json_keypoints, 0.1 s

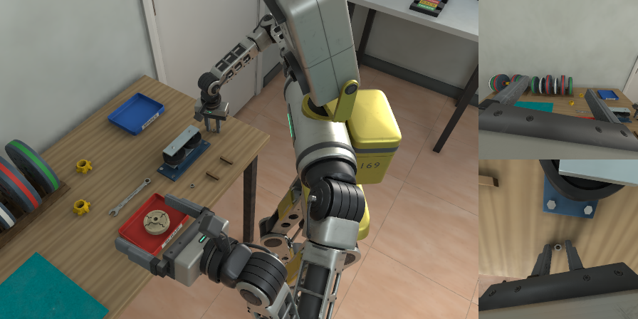R 313 -365 15, -1 0 -100, 96 -28 0, 27. L 393 307 500, 84 -53 -7, -53 -81 -24, 110. Base. Camera 257 646 1069, -2 -63 -77, -100 4 0
{"right": {"points": [313.2, -365.1, 134.6, 289.9, -358.6, 14.7, 335.3, -371.8, 14.5]}, "left": {"points": [291.7, 370.4, 507.9, 358.5, 253.9, 483.7, 427.5, 359.4, 515.4]}, "base": [0.0, 0.0, 0.000]}

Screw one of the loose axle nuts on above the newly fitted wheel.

{"right": {"points": [313.0, -365.3, 132.9, 289.8, -358.8, 13.0, 335.2, -372.0, 12.8]}, "base": [-0.1, 0.0, 0.000]}
